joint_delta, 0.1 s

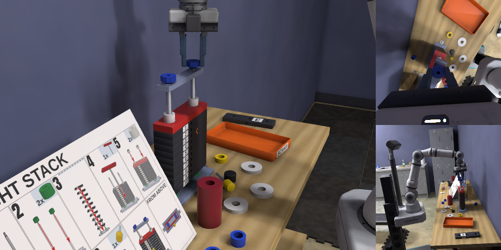R joints 17 12 88 0 79 -118, 533 -144 1138, 0 -1 -100, -98 -20 0, 32. Torso joints 439. Camera 347 801 1378, 19 -90 -39, -98 -21 0

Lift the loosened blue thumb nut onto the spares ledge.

R502498499501502198468
